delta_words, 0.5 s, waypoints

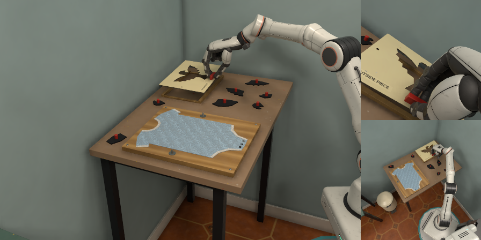R 125 666 1599, -23 97 8, -89 -24 39, 6, tips 21 52 176, 33 79 178, 9 80 178, -14 60 80, -31 59 72. Base. Camera 745, -1 49 87, 100 3 0

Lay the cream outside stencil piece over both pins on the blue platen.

R left 12 up 5 near 185 cw 1 tipright 1 close 6t503525491i497485494m499487494r500500500l501499500 B500500500
